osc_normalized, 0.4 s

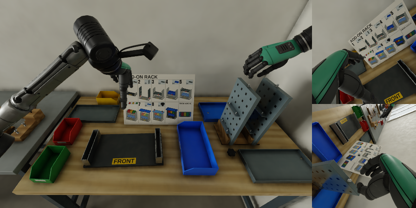R 584 -391 382, 42 4 -91, -9 100 0, 24, tips 16 31 122, 21 68 124, 4 73 125, -12 75 122, -27 78 109. L 471 97 369, 0 0 -100, -100 0 0, 96, tips 15 12 123, 21 -106 124, 4 -106 125, -13 -107 122, -28 -104 102. Base. Head 0 38. Camera 98 0 633, 77 0 -64, 0 -100 0

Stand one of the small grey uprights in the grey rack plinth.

[0.041, 0.007, -0.167, 0.000, 0.012, -0.013, 0.16, -0.004, -0.068, 0.015, 0.000, 0.037, 0.007, 0.000, 0.012, 0.004, 0.000, 0.000, 0.000, 0.000, 0.000, 0.000, 0.000, 0.000, 0.000, 0.000, 0.000, 0.000, -1.00, 0.000, 0.000, 0.000, 0.000, 0.000, 0.000, 0.000, 0.000, 0.000, 0.000, 0.000, 0.000, 0.000, 0.000, 0.000, 0.000, 0.000, 0.000, 0.000, 0.000]
